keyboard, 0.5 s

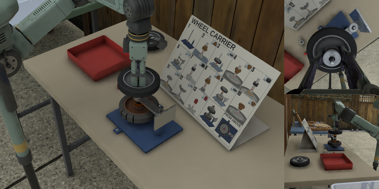R -10 719 914, 0 100 0, -5 0 -100, 42. Base. Camera 915, 0 66 75, 100 0 0

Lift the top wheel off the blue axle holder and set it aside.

> a1 r86 w11 x9
